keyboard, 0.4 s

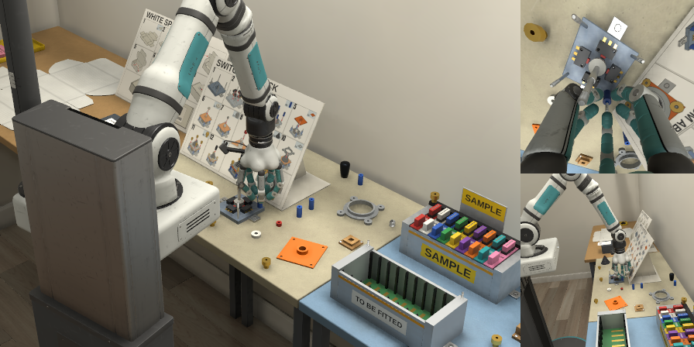R 4 1181 1847, 0 100 -1, 94 0 33, 29, tips 0 -23 147, 21 -7 146, 13 18 147, -13 18 146, -21 -7 146. Base. Camera 2034, 0 52 86, 100 0 0

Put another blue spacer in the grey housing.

> d31 r32 s13 i1 e16 z3
